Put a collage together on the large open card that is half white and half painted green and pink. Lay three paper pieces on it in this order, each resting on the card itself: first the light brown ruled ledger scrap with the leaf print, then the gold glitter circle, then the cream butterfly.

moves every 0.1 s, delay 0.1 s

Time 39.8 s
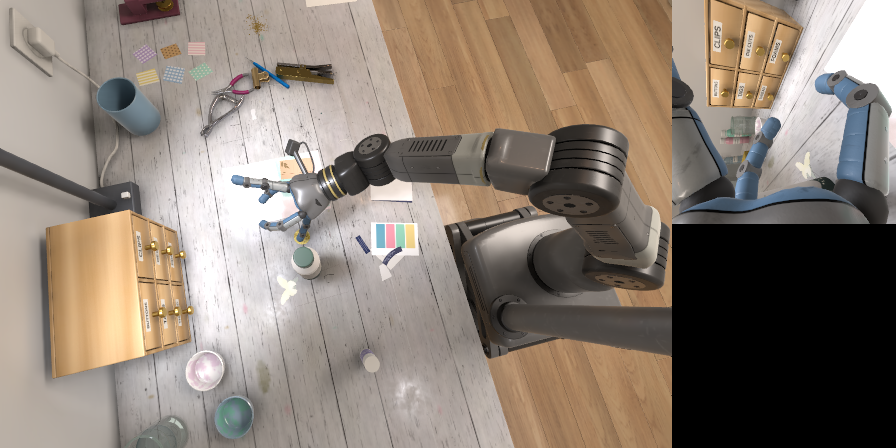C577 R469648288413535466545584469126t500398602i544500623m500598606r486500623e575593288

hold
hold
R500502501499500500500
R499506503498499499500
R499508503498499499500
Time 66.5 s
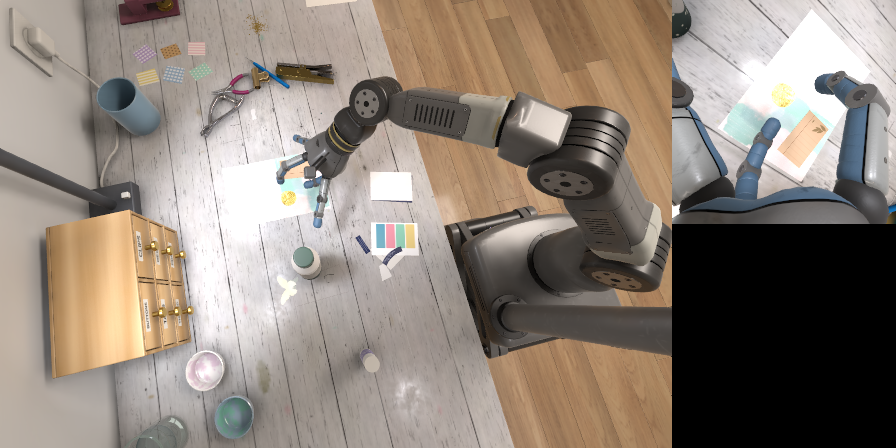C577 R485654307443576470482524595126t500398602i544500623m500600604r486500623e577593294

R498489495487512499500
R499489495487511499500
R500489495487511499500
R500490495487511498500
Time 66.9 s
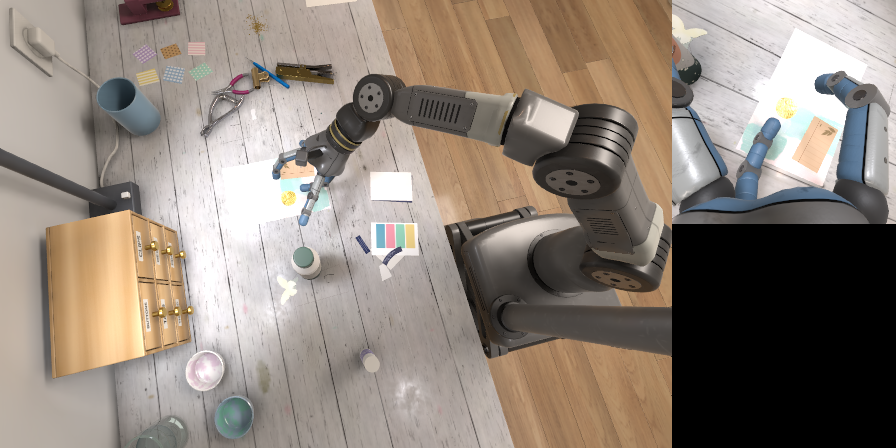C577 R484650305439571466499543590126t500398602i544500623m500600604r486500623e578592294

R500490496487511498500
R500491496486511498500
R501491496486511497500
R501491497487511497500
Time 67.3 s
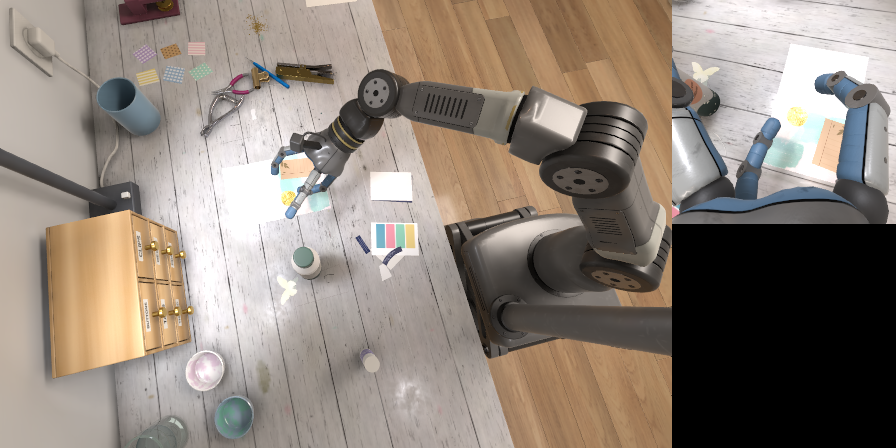C577 R483646303435566462516561578126t500398602i544500623m500600604r486500623e579591294

R501492497487511497500
R502493498486511497500
R503494499486510497500
R503494500487510497500
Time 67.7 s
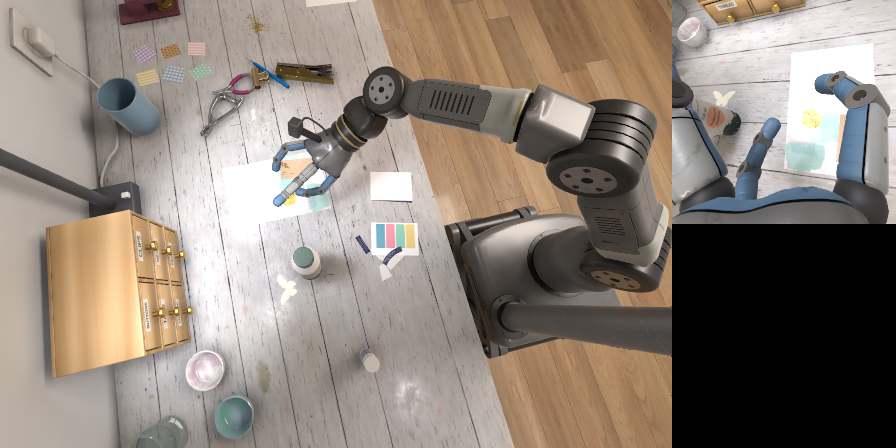C577 R483643303432561460531574560126t500398602i544500623m500600604r486500623e581589294

R503495500487510496500
R503496500486510496500
R503497500486510496500
R504499499486510496500
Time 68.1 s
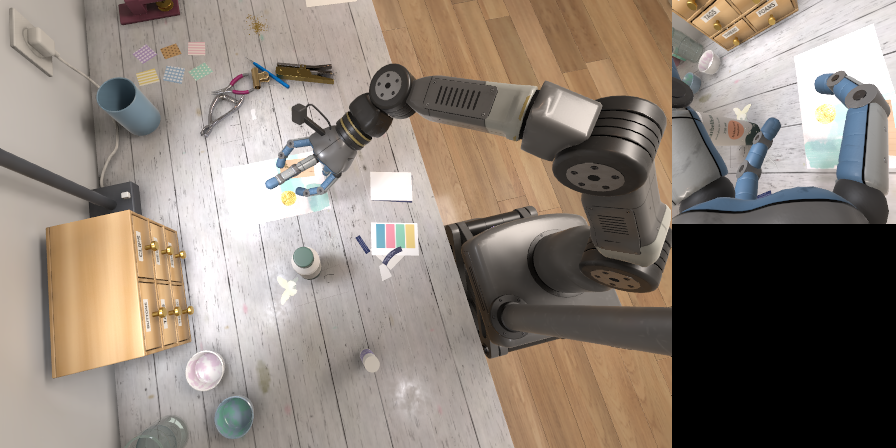C577 R484641303429556458543582537126t500398602i544500623m500600604r486500623e582588294

R504499498486510495500
R503500496486510495500
R503501494487509495500
R503503492486508494500
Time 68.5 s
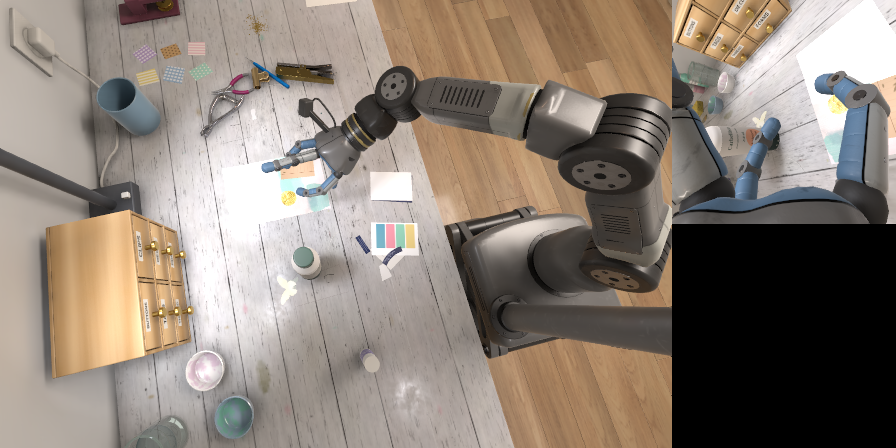C577 R485642302427553457554584512126t500398602i544500623m500600604r486500623e583587294

R503504490486508494500
R502507487486508494500
R502509485486508493500
R501513484487507493500
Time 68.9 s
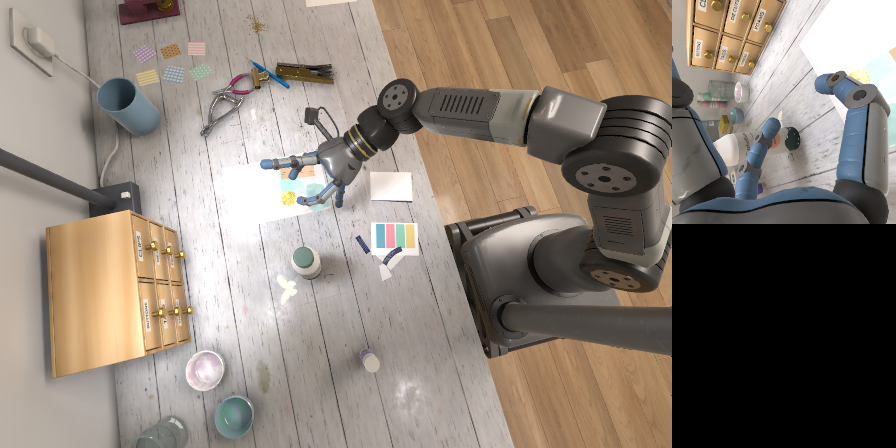C577 R486644298426551456560579490126t500398602i544500623m500600604r486500623e583587293

R500515483488506493500
R500513486491505494500
R500510490494504496500
R500505495497502498500
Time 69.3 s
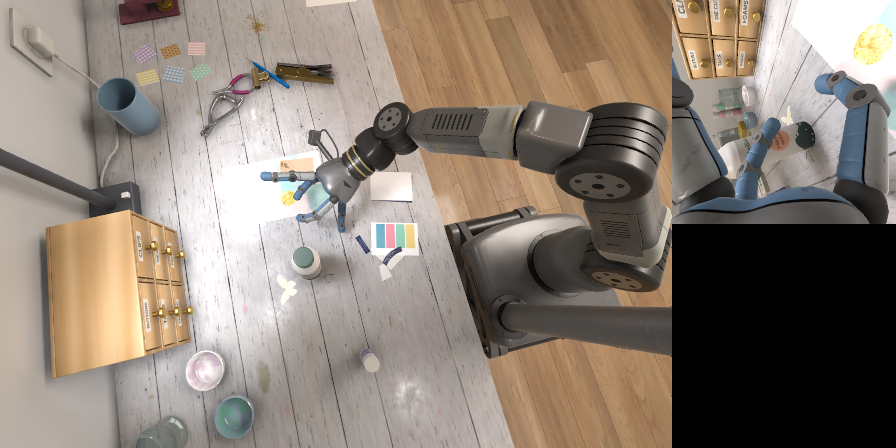C577 R485650291427550454566569470126t500398602i544500623m500600604r486500623e581588291

hold
hold
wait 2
R501502499
R501506499
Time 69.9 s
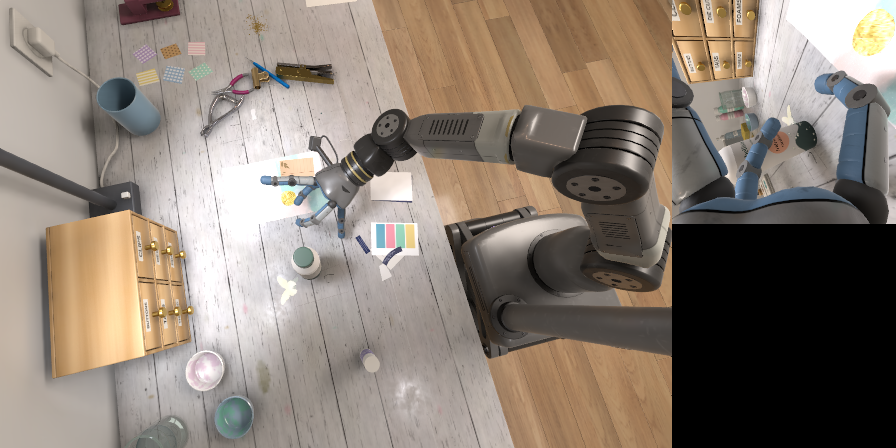C577 R485652290427551454567566467126t500398602i544500623m500600604r486500623e580588291

R500508499
R501508499
R501504499
hold
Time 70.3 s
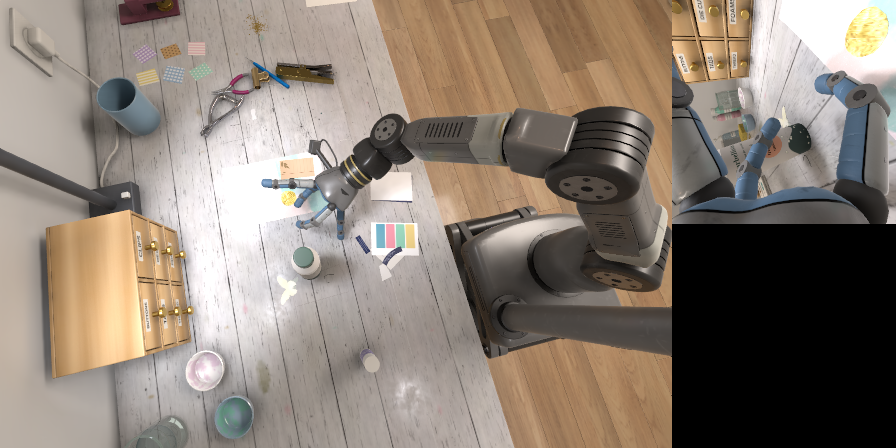C577 R485655290427550453567567467126t500398602i544500623m500600604r486500623e579590292

R497501499
R493500499500500501500
R489500498500501503500
R486499498499501504500
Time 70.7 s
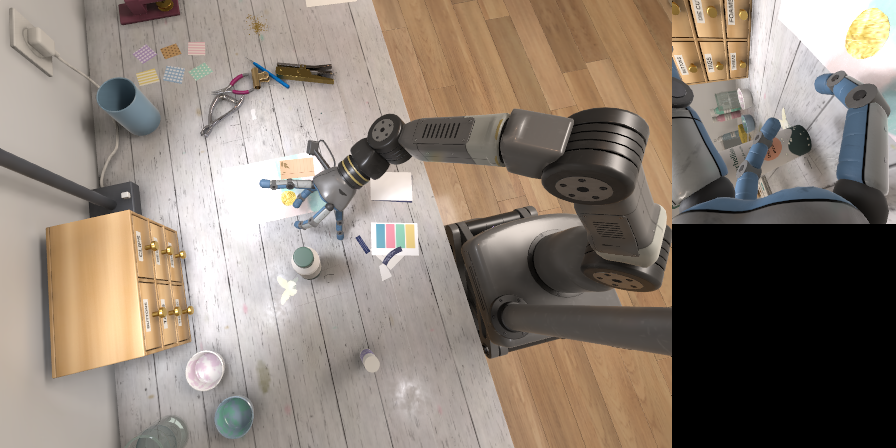C577 R483656290428551453567566467126t500398602i544500623m500602602r486500623e577592292

R484499498500500504500
R483499498500500504500
R484499497500500505500
R485499497501500505500
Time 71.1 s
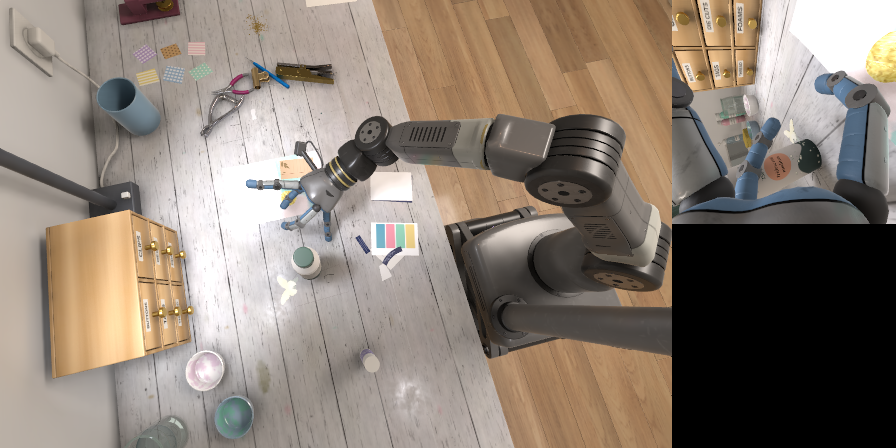C577 R476655289426548453565568466126t500398602i544500623m500603602r486500623e574596292

R487499498501501505500
R490499498
R495500499501500503500
R498500499
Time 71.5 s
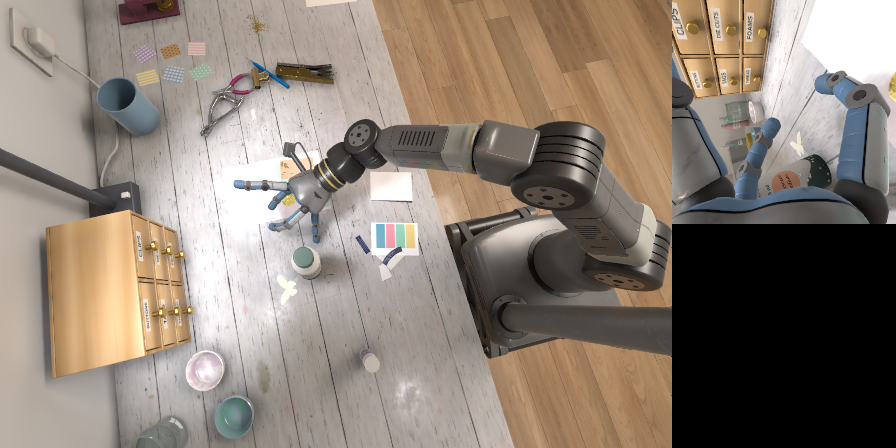C577 R472654288424545453563570466126t500398602i544500623m500603601r486500623e572598292

hold
hold
R496500499500500503500
R492500498499500504500
R488500498497499504500
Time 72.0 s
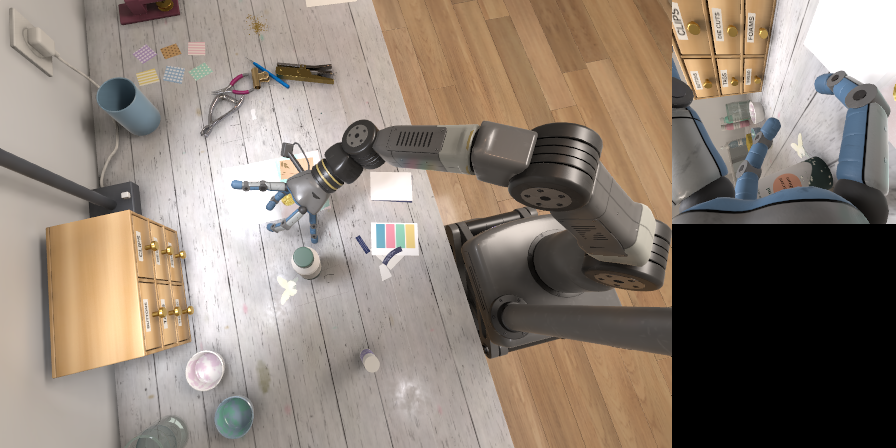C577 R471654288424545453562570466126t500398602i544500623m500603602r486500623e572599292

R485501498496499504500
R484501498496501504500
R485501497495501504500
R486502494495500503500
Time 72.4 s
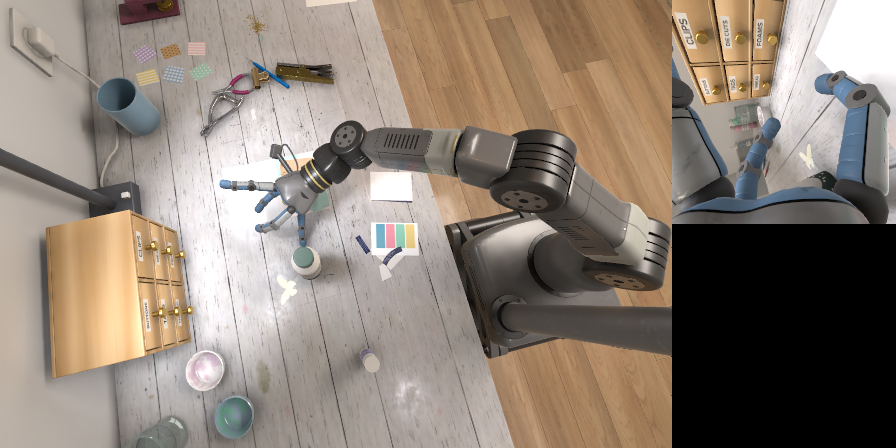C577 R464654287423539450560570461126t500398602i544500623m500602602r486500623e567607293

R488502491495500503500
R490502487494500502500
R492503486494500502500
R494502489496499502500
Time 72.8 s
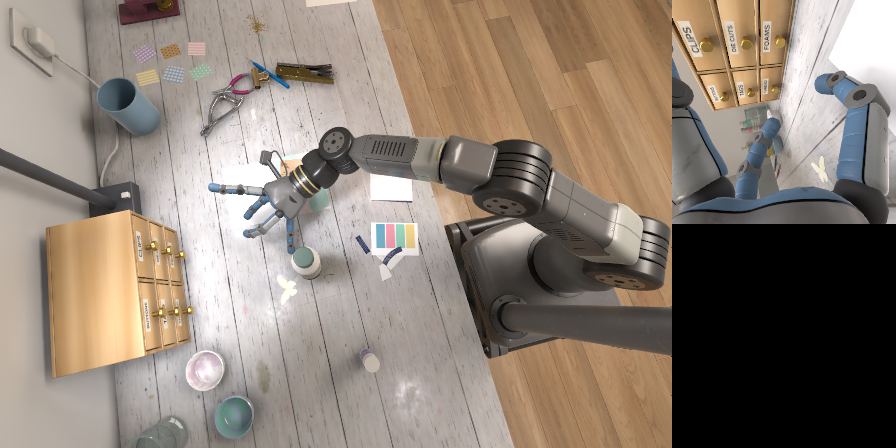C577 R459655283423534446560566455126t500398602i544500623m500601604r486500623e564613292

R496501491498499502500
hold
hold
hold
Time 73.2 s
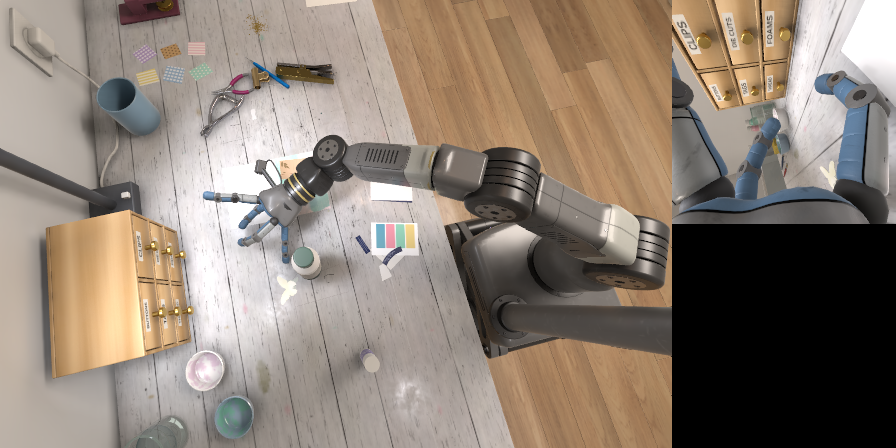C577 R458655280423531444560565454126t500398602i544500623m500601604r486500623e563614291

R500497499499500501500
R500495499498499502500
R501498499498499501500
R503504499499499500500
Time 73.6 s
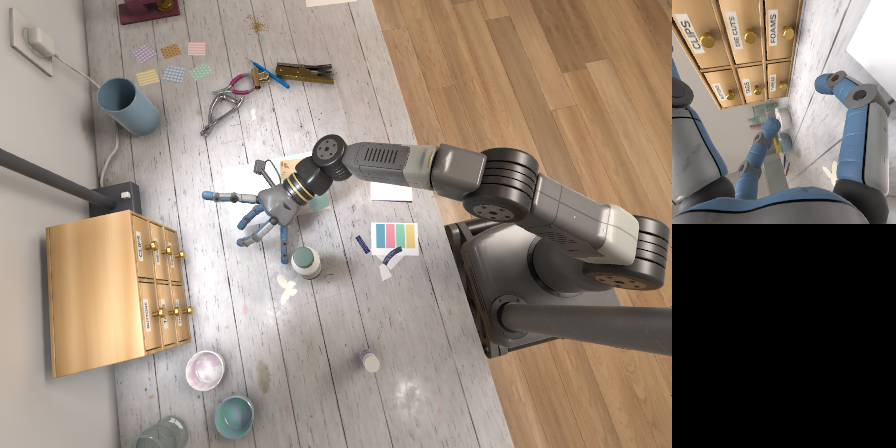C577 R458654280424529442560565453126t500398602i544500623m500601604r486500623e563615292

R502503499500499500500
hold
R500502498499500500500
R499503496497500499500
